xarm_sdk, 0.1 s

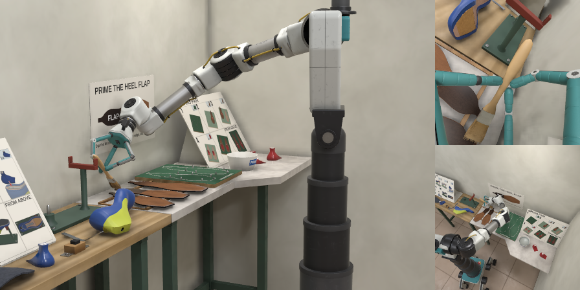R 721 -3 87, 20 76 -62, 98 -20 8, 12, tips 0 -16 166, 8 7 165, -8 7 164. Base. Camera -24 1996 543, 18 -97 -17, -98 -18 -1
arm.set_servo_cartesian([721.3, -2.6, 87.1, 172.9, -51.5, 84.0])
arm.set_gripper_position(58)
arm.move_thumb(0.0, -15.6, 166.4)
arm.move_index(7.7, 7.1, 165.0)
arm.move_middle(-8.1, 7.3, 164.1)
base.move(0.0, 0.0, 0.0)

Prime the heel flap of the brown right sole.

arm.set_servo_cartesian([714.6, -32.2, 88.7, 172.8, -51.5, 84.0])
arm.set_gripper_position(0)
arm.move_thumb(0.0, -11.3, 164.5)
arm.move_index(8.0, 4.8, 164.3)
arm.move_middle(-8.6, 5.4, 164.2)
base.move(0.1, 0.1, 0.0)
